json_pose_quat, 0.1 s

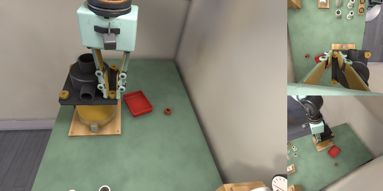R 631 -556 227, 2 2 -100, 12 99 2, 26. Camera 250 -584 581, 70 -14 -70, -10 -99 9
{"arm": {"position": [0.631, -0.556, 0.227], "rotation": [0.007, 0.060, 0.998, 0.010], "gripper": 0.026}}

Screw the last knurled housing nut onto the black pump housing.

{"arm": {"position": [0.631, -0.556, 0.228], "rotation": [0.009, 0.059, 0.998, 0.014], "gripper": 0.041}}
